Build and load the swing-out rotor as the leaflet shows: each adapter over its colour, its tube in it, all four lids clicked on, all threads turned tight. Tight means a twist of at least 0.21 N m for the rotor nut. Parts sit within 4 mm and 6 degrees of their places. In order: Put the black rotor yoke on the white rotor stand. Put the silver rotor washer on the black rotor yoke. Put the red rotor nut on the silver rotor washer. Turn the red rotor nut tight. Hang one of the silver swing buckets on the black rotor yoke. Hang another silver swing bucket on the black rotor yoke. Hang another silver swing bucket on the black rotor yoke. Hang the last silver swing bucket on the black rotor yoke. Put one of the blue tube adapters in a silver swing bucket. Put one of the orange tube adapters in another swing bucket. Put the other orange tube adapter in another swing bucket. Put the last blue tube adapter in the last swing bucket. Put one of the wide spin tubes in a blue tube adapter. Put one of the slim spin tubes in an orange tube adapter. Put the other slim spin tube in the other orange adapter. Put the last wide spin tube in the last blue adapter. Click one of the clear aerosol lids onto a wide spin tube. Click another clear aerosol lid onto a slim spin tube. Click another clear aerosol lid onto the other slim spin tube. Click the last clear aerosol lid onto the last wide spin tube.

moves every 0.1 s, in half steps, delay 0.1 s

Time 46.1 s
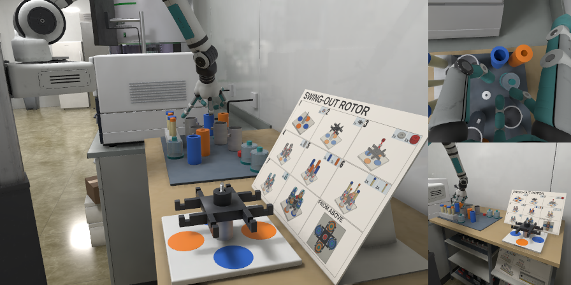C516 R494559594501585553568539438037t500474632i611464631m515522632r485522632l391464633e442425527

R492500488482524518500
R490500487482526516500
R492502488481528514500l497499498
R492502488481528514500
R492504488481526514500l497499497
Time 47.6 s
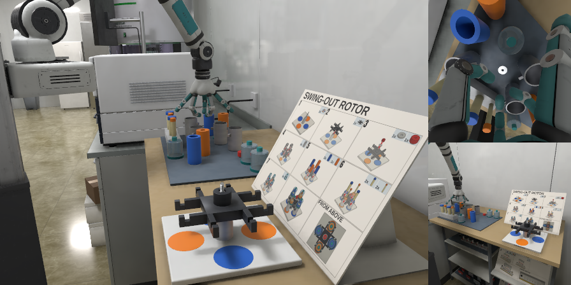C516 R488565585499600505490505401037t500474632i611464631m515522632r485522632l387463629e437427536

R496512494493516497500
R498510495496510498500
hold
R499498497
hold
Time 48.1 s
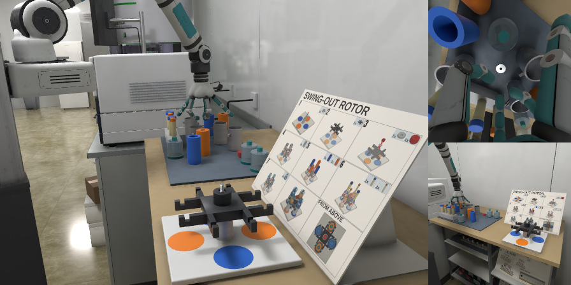C516 R487568584501600499477499403037t500474632i611464631m515522632r485522632l387463629e437429539

hold
R499518497t500496500m503503500r497503500
R497540497t500495500m503504500r497504500
R497556497
R499560497501502498500
R498558495
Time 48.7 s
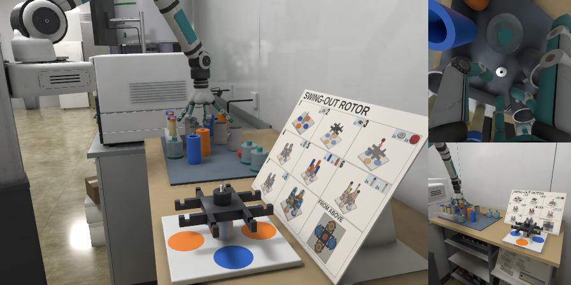C516 R487576584501600499478499403045t500469633i611464631m518525632r482525632l387463629e439434541

R498550495
R498542495
R498538495t500501500m500499500r501499500
R493536495t500504500m498496500r502496500
R491532496
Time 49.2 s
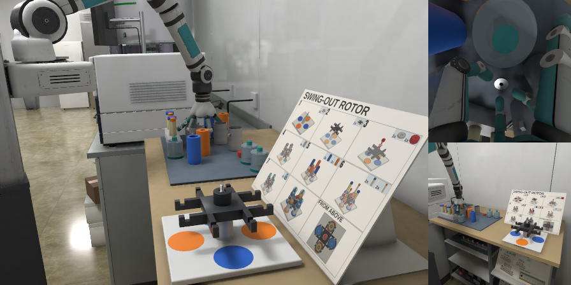C516 R488588584499600501477501403047t500469632i611464631m518526632r482526632l379461620e444443543

Rm497496500r502496500
Rt500503500m497496500r503496500
R491516496t500506500l510502511
Rt500505500m497496500r503496500
R490516498t500504500m497496500r503496500
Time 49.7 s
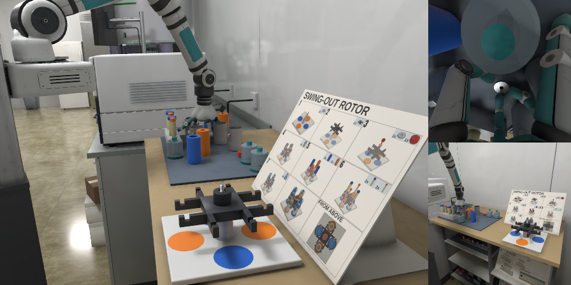C516 R488590584495600504475502403034t500475632i611464631m515520632r485520632l377461618e445445543

Rt500504500m497496500r503496500
Rt500504500m497496500r503496500
Rt500504500m497496500r503496500
Rt500504500m497496500r503496500
Rt500505500m497496500r503496500
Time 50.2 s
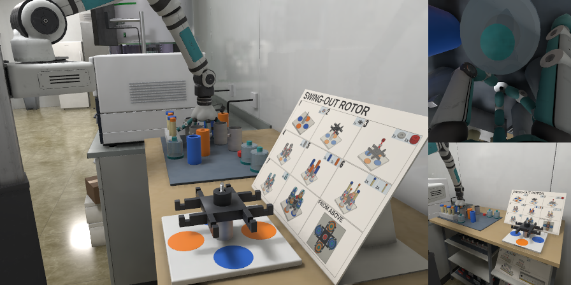C516 R488590584495600504475502403020t500482632i611464631m511514633r489514633l377462618e445445543

Rt500505500m497496500r503496500
Rt500505500m497496500r503496500
Rt500505500m497496500r503496500
Rt500505500m497496500r503496500
Rt500505500m496496500r504496500
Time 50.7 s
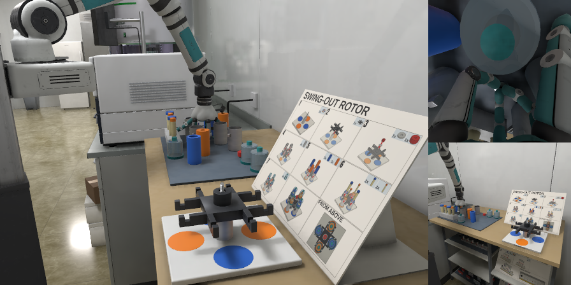C516 R488590584495600504475502403007t500489633i611464631m507509633r493509633l377462618e445445543

Rt500505500m495495501r505495501
Rt500501499m497498498r503498498
Rt500504497i499500501m495496495r505496495
Rt500503498i497501503m495497496r504497496
Ri496501503
R490514498i499500501m496498498l507501508
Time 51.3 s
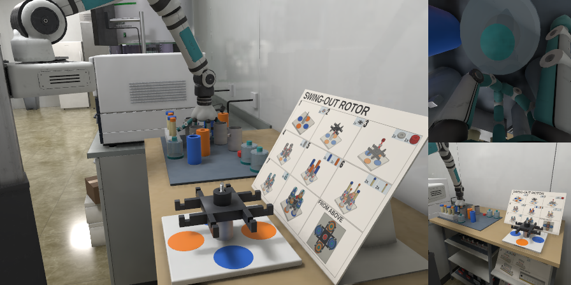C516 R488590584495600504475502403000t500494633i609465633m506505635r493505635l377462618e445445543

R490508498t500496499m500503498r500503498
R490500498t500484502i503499498m508514501r493513499
R493490497t500479501i504499497m513521502r489518499
R495480496t500479501m510516499r489517499l507501507
R495474496m507510498l508503509
R499470497t500494499l509503509
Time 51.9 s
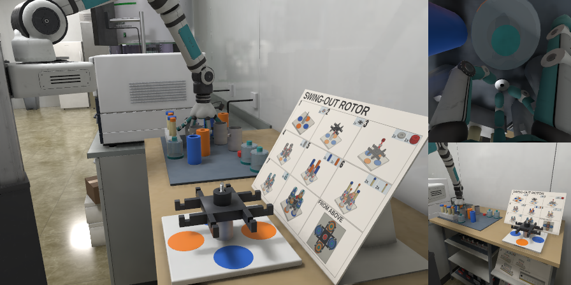C516 R487587584498600501477501403036t500474634i611464631m516521635r485520633l381461622e443442543

R502468496l506503506
R502470496t500500499l502501502
R501476498l499500499
R501484498
R501492498
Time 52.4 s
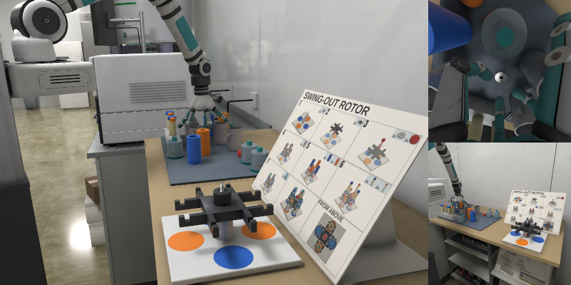C516 R488580584501600499477499403047t500469633i613463629m519525633r481525632l388464630e440437542

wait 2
R499498497
hold
R500506496
R502514494501500503500
R502520494
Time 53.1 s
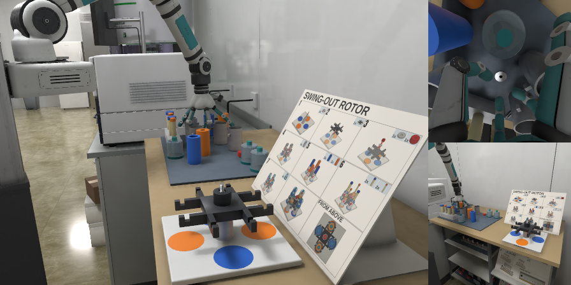C516 R488580584501600499477499403047t500469632i613463629m519525633r481525632l388464629e440437542

R500524496500500500500
R499526497
R498528499
R496526498
R494522498
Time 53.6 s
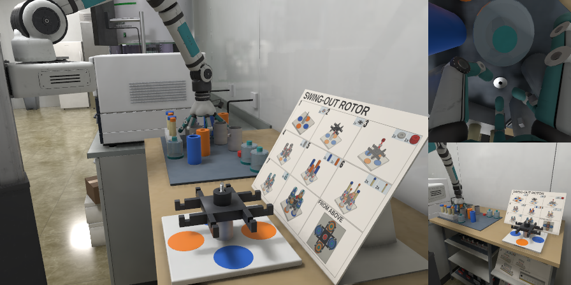C516 R488587584500600499477499403047t500469632i613463629m519525633r481525632l388464629e443442544

R495518496
R497512497
R499508497500502500500
R499504497
hold
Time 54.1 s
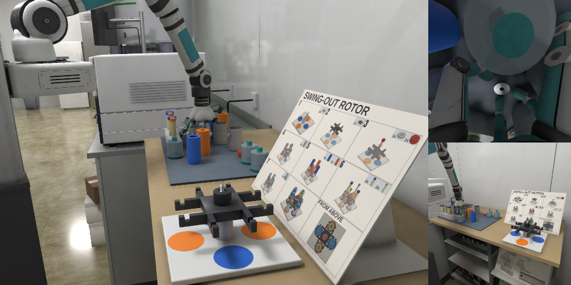C516 R487592583501600499476499403047t500469632i613463629m519525633r481525632l388464629e444445545

hold
Rm498498499r501499500
Rt500504500m497496499r503496500
Rm497496500
Rm497496500r503496500
Rt500502500m497496500r503496500
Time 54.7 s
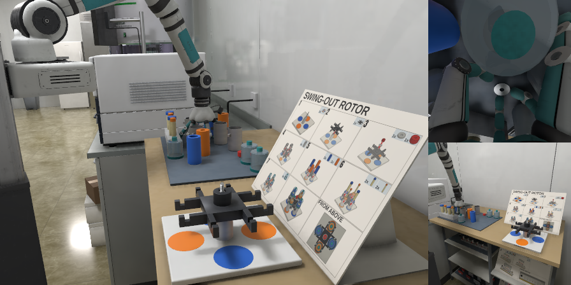C516 R487592583501600498476499403040t500472632i613463629m516522632r483523632l388464629e444445545

Rt500505500m497496500r503496500
Rt500505500m500501500r501500500
Rt500504500m501501500r499501500
Rt500504500m501502500
Rt500504500r499501500
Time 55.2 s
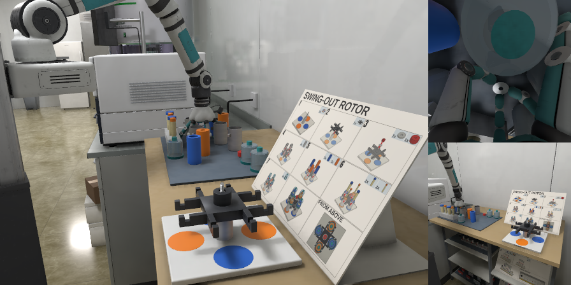C516 R487592583501600498476499403032t500477632i613463629m514520633r486520632l388464629e444445545

R499500497t500504500
Rt500504500
Rt500504500
R499498497t500504500
Rt500504500
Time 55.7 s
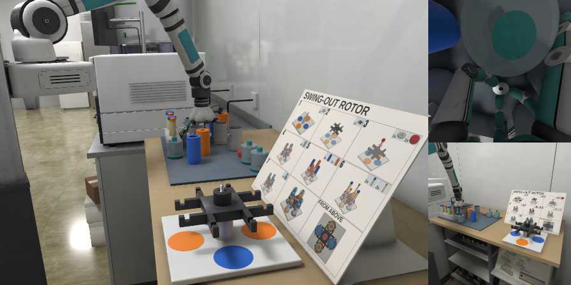C516 R487592583501600499476499403030t500483632i613463629m515521633r485521632l388464629e444446545

Rt500504500
Rt500502500
Rt500500499i499500501m499498499r501498499l501500501
Rt500501498i494502505m498497498r502497498l504501504
Rl506502505
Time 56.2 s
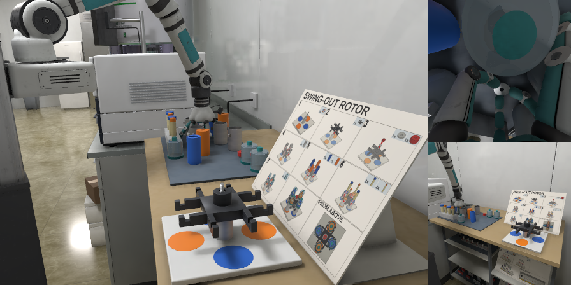C516 R487592583501600499476499403027t500487632i613463629m515521633r485521633l388464629e444445545

Rt500502499i494502505r502498499l506502505
Ri494502505m499498499r501499500l506502505
Ri494502505l506502505
Ri494502505m498498499l506502505
Ri494502504r502499499l506502505
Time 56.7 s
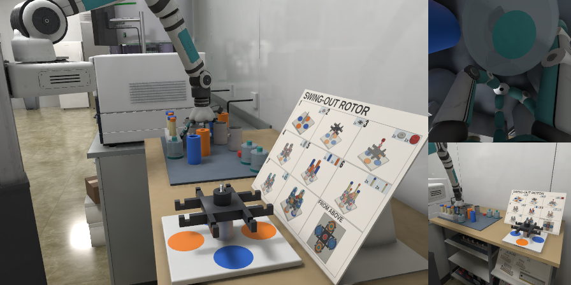C516 R487592584500600499476499403026t500487632i606466635m515520632r485520632l392465633e444445545

R499500497r502498499l506502505
R499496497m498497499
R499490497i494502504
R499484497t500502499i494502504l504501503
R499478497i494502504m498498499
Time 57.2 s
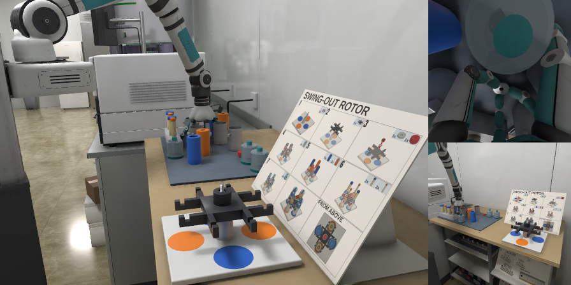C516 R487591584501600499476499403025t500487632i602467638m514519633r485520632l395466637e443445545

R499466497r502499499l500499499
R499450497i499500500
R498428499i501499499l500500499
R500410496i502499499l503501502
R502408475
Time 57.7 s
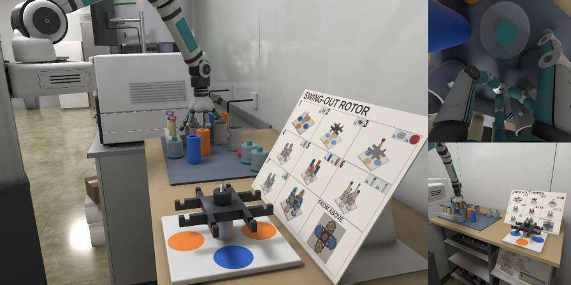C516 R487580584501600499476499403025t500487632i597469641m514519633r485520632l398466638e440436542

R504420450m498498498l503501502
R506444422i499500501r502498499l503501502
R508466404i498501501l504501502
R510482394t500503498i497501501l504501502
R510490392t500502499i499501501m499499499r501498499l502501501
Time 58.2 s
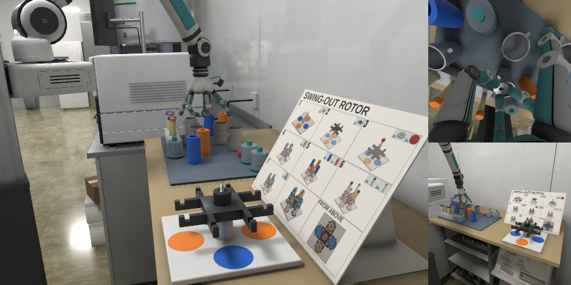C516 R488561568501600499476499403025t500487632i598468641m514519633r485520633l402468640e436420529

R510494394500498500500i501500499l499500500
R508494393m499498499l498500499
R508494391
R508496393t500503498r502498498
R510496394r503497498
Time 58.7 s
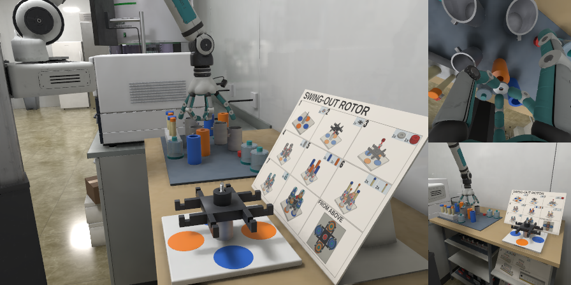C516 R490560539501600500477500403025t500487633i597469641m514519632r485520633l403469641e437414514

R510496394i499500501m498498499l501500501
R510494394i498501502l502501502
R510494394i497501502l503501502
R508494393
R508494393
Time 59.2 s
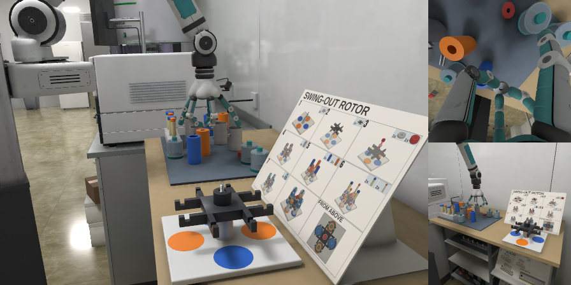C516 R493559510501600500477500403025t500487633i596469642m514519633r485520633l404469642e438411500

R509496395
R509496395
R510494394497498501500
R508494393
R507496395
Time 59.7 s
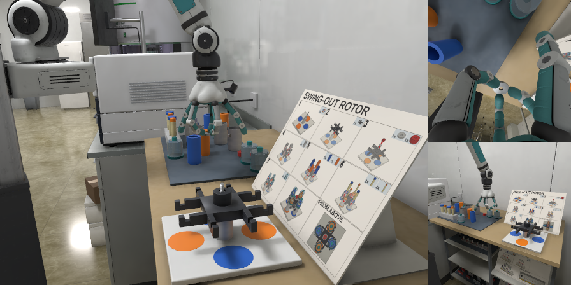C516 R496558481500600499477499403025t500487633i594470643m514519633r485520633l406470643e439411485

R507494395
R507494395
R507494395
R509496395
R509496395
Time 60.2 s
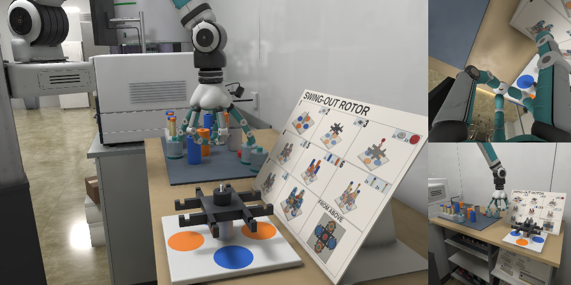C516 R498557451500600499478499402025t500487633i594470643m514519633r485520633l406470643e439413471

R507494395
R507494395
R509496395
R507500399
R506504407
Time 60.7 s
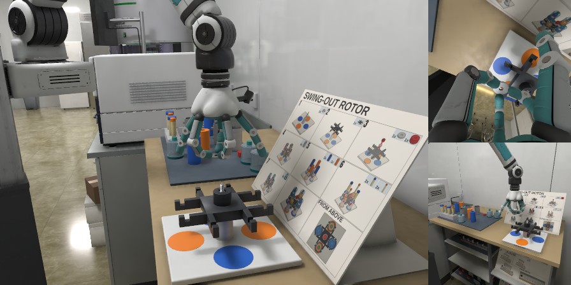C516 R501556419500600499478499402025t500487633i594470643m514519633r485520633l406470643e440421455

R506510418
R503516441
R501520466
R500512485
hold
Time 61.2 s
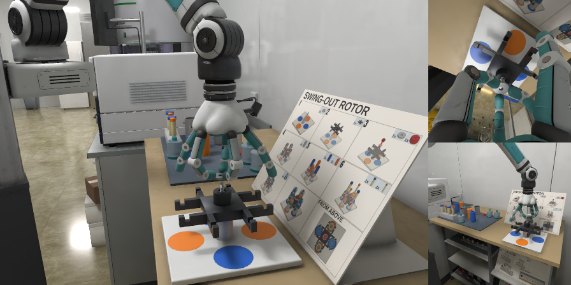C516 R502560402500600499478499403025t500487633i594470643m514519633r485520633l406470643e442428447

hold
hold
hold
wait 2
R498498504
hold
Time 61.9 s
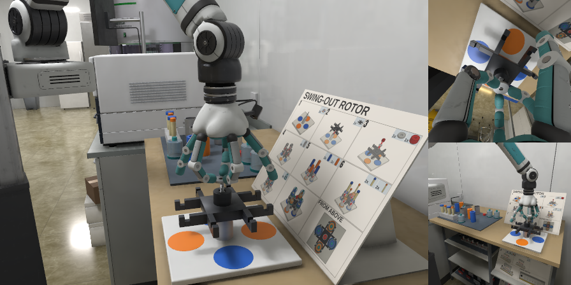C516 R502560402500600499478499403025t500487633i594470643m514519633r485520633l406470643e442429447

hold
hold
R499502502
R499506502
R500508500
R498506499
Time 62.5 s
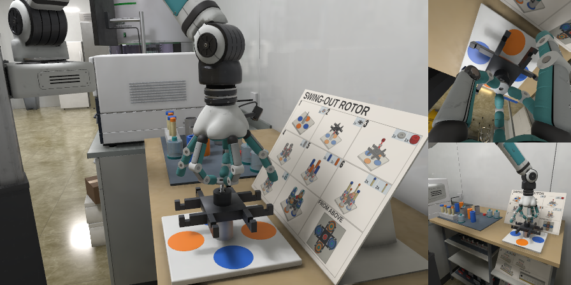C516 R503562402500600499478499403025t500487633i594470643m514519633r485520633l406470643e442430447

R497502501
hold
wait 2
R497506501
R497514501i499500500m499499499r502497498l501500500
R497516501t500501499i499500500r501499499
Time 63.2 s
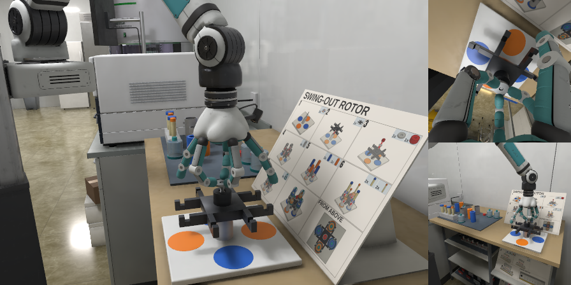C516 R503563402500600499478499403025t500487633i594470643m514519633r485520633l406470643e443430447

R499512502t500499500i501500500m500500499r500501500l499500500
R499506502i501500500m500501500r499501500l499500500
Rt500498500m501501500
Rm501502500r499502500
Rt500496500m502503500r498503500
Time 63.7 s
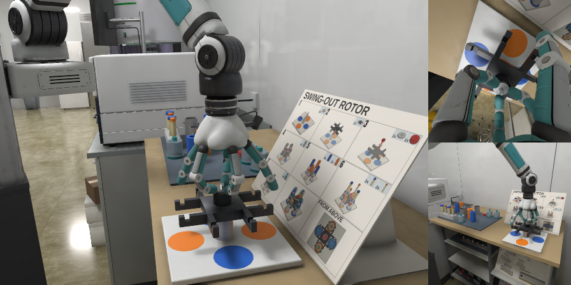C516 R503566402500600499478499403027t500486632i595470643m514520633r484520633l405470643e444432446

Rt500490500i509497494m504505500r496506500l491497494
Rt500485501i513496491m506507504r495508505l488496492
Rt500487500i513496491m505506504l488496491
Ri510496492m503503502r498503503l490496492
Ri507497494m500500499r500500499l493497494
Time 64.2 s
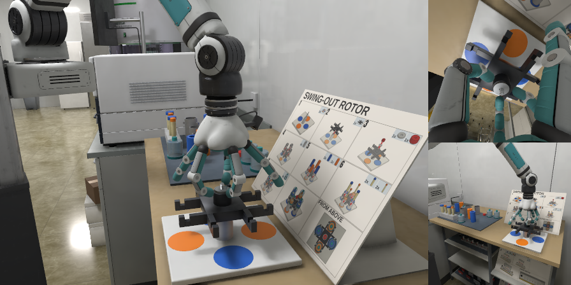C516 R503566402500600499478499403050t500470633i607466634m520527636r479529637l394466635e444432446

R498494499m499499498r501498497l495498495
R498488499m498498497r501498497
Rr501498497
Ri501500499r502498498
Rr501499499l499500499
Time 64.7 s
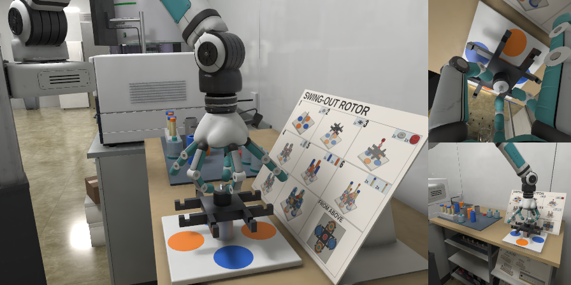C516 R503565402500600499478499403047t500469632i613463629m519525632r482525633l388463629e443431446

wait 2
Rt500496504i498501502m502503504r498503504l502501502
Rt500483512i490503508m512516513r488516513l510503509
Rt500463516i480506514m525534516r475534516l519506514
Rt500453510i476508515m530541509r470541509l524508515
Rt500460503m521530502r479530502l519506511
Rt500476497m513518497r487518497
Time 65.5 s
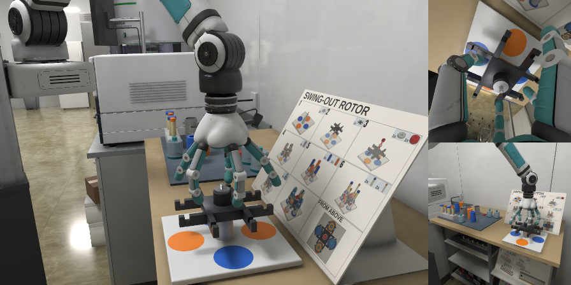C516 R503565402500600499478499403119t500434649i596469641m540555649r460555650l404469641e443431446

Rt500490498
hold
Rm501501500
R498496504t500503500i498501500m499499500r500499500l501500500
R500484511t500509500i495502500m497496500r503496500l504502500
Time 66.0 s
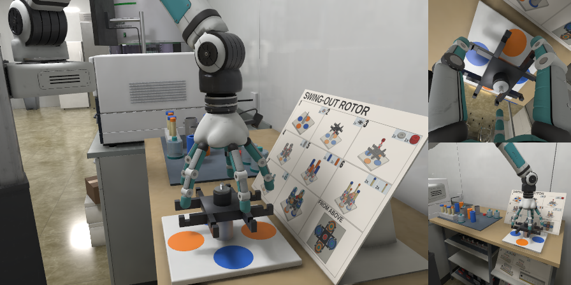C516 R503565402500600499478499403158t500410647i587472646m553573646r447573647l414472647e443431446

R502468520t500512500i492502500m495493500r505494500l508503500
R507462546t500510500i491503500m494492500r506492500l510503500
R512468574502498501500t500507499i490503500m494491500r506492499l510503499
R517480594t500505500i490503500m494491500r506491500l510503500
R519490601t500504500i490503500m494491500r506491500l510503500
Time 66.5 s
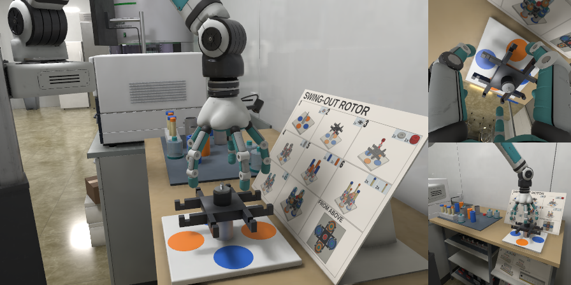C516 R505558412500600499478499402139t500424647i575476647m546563647r454564647l426476647e442425452

R521496602t500504500i489503500m493491500r506491500l510503500
R519500601t500505500i489504500m493491500r507491500l510503500
R518502603t500507500i489504500m493491500r507491500l510503500
R518502603t500508500i489504500m493491500r507491500l511504500
R518502603t500508500i489504500m493490500r507491500l511504500
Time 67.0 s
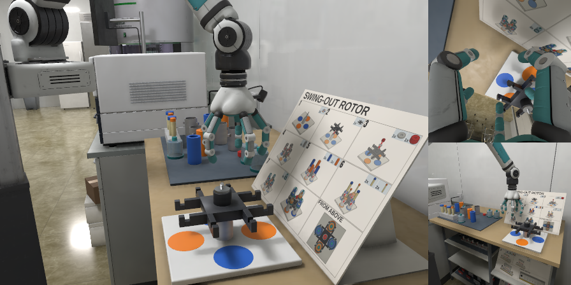C516 R511557440500600499478499402112t500432647i559481647m536550647r463550647l440480647e445421466

R518502603t500508500i488504500m493490500r507490500l511504500
R518502603503498499500t500508500i489504500m493490500r507490500l511503500
R519502601t500509500i489503500m493490500r507490500l511503500
R519502601t500509500i489503500m493490500r507490500l511504500
R518502603t500510500i488503500m493490500r507490500l511504500
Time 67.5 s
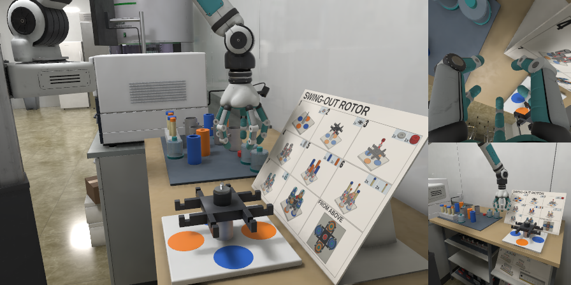C516 R517559468500600499479499402081t500445647i543486647m526536647r474537647l456485647e449421479

R518502603t500511500i489504500m493491500r507490500l511504500
R519502601t500511500i489504500m493491500r507490500l512504500
R519502601t500511500i489504500m496495500r507491500l512504500
R520506599t500511500i495502500m496495500r504495500l506502500
R516512591t500511500i495501500m497496500r503496500l505502500
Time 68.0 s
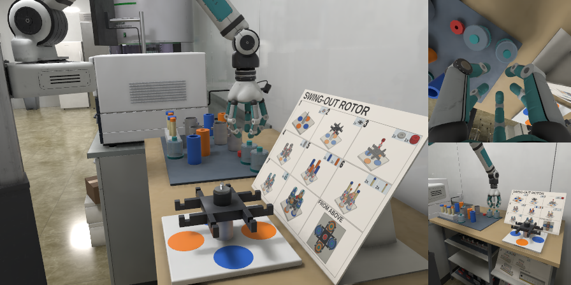C516 R523560496500600499479499402048t500461647i527491647m517523647r484523647l472491647e452424493

R515514580t500512499r501498499l503501499
R510518560t500502499i495502498m497496498r503496498l506502498
R506522537t500501500i499501500m500499500r500500499l501500500
R504516517t500502500
R500504504t500502499i498500499m499498499r501499499l502500499
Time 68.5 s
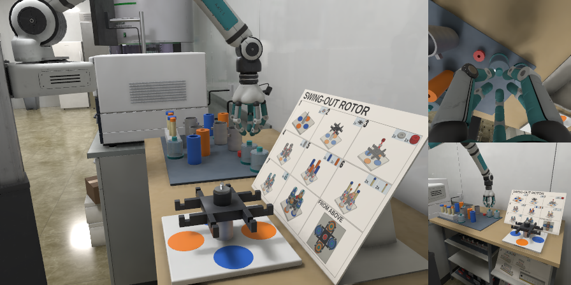C516 R527565516500600499479499402032t500472646i521493646m513518646r487518646l479493646e456430503

Rt500505497i492502496m495494496r504494497l507502496
Rt500502500i501500500m500501500r500500501l499500500
R498498499t500500501i500500501m499500500r499501500l499500500
Rt500502500i497501499m498498499r501498499l503501499
Rt500503499m497495498r503496498
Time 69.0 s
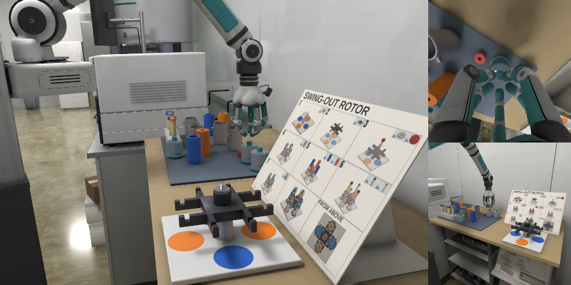C516 R527566516500600500479500402028t500476646i520494646m512517646r488517646l480494646e456431503

R499500497
Rt500499501i506498502m504504502r497504502l495498502
Rt500498502
hold
hold
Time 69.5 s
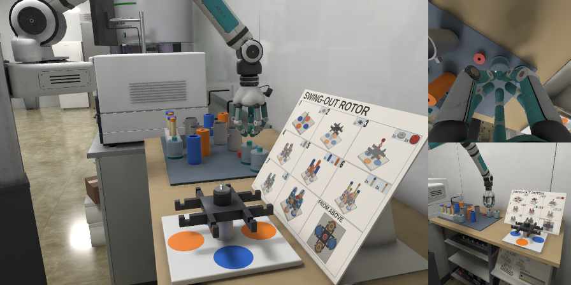C516 R527566516500600500479500402027t500477646i520494645m512516645r488517645l481494645e456431503

R498510499
R496522498
R496526498
R498522499t500502499i499500500m499499500r501499500l501501500
R498518499t500506499i496501500m497497500r502497500l504502500
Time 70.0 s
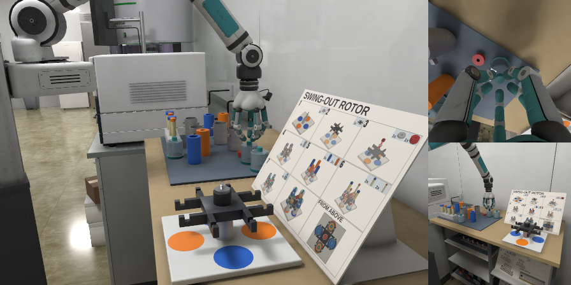C516 R527570516500600500479500402031t500476647i522493646m514518646r486519646l478493646e458433503

R498512499t500505500
Rt500504500i496501500m497497500r503497500l504501500
Rt500504500i496502500m497496500r503497500l504501500
Rt500505500i496502500r503497500l504501500
Ri496502500m497496500r502496500l504501500
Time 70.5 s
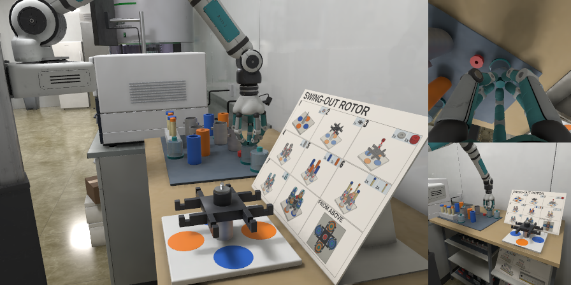C516 R527573516500600500479500402021t500482646i518494646m511515646r489515646l483494646e459435504

Rt500504500i495501500m499498500r502496500l505501500
R498500499t500499500i500499500m500500499r502496500l505501500
Rt500501499i498500499m499498499r500499499l501500499
Rt500506497i492502496m495492496r504494496l507502496
R499498497t500512494i484505491m491487492r508489492l512505492
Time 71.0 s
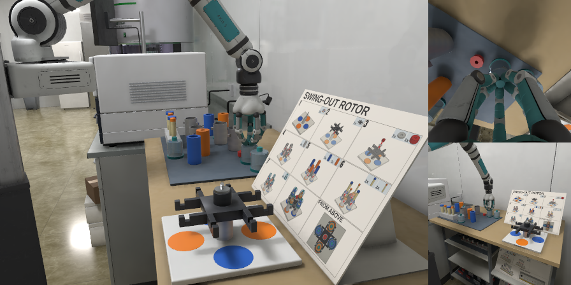C516 R527573516500600500479500402015t500485647i516495647m509513647r491512646l487495647e459435504

R497482497t500513493i482506489m489485489r510487490l515506490
R492464494t500509495i487504493m492488493r508490493l512504493
R475458481
R455462466i487504493
R439478453
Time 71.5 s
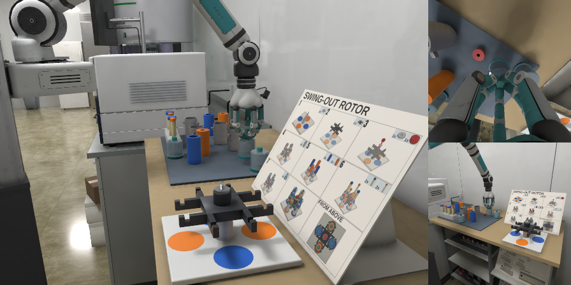C516 R523566513500600500479500402013t500486646i515495647m509512647r492511646l488496646e456430502

R433496446
R440512451
R453522461
R471528477
R487530490t500507496i490503494m494491494r506493495l509503495
